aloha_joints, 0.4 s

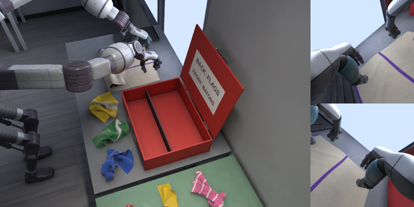R joints 122 23 -115 72 67 -41 57, 953 -46 53, 1 1 -100, 98 18 1, 50, tips 21 23 153, 30 93 155, 6 94 155. L joints 131 26 -133 73 80 -28 51, 960 159 53, 1 0 -100, -98 18 -1, 49, tips 21 -23 153, 30 -93 154, 6 -93 154. Torso joints 405. Base. Camera 584 -1239 1254, 20 59 -78, 95 -32 0
[2.294, 0.453, -2.322, 1.270, 1.400, -0.490, 0.896, 0.41, 0.021, -0.023, 0.153, 0.030, -0.093, 0.154, 0.006, -0.093, 0.154, 2.132, 0.399, -1.999, 1.261, 1.163, -0.721, 0.987, 0.42, 0.021, 0.023, 0.153, 0.030, 0.093, 0.155, 0.006, 0.094, 0.155, 0.405, 0.000, 0.000, 0.000]

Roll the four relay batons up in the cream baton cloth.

[2.192, 0.492, -2.201, 1.262, 1.265, -0.533, 0.919, 0.43, 0.021, -0.022, 0.153, 0.030, -0.094, 0.154, 0.006, -0.094, 0.154, 2.094, 0.392, -2.013, 1.255, 1.103, -0.695, 1.036, 0.43, 0.021, 0.022, 0.153, 0.030, 0.094, 0.155, 0.006, 0.095, 0.155, 0.408, 0.000, 0.000, 0.000]
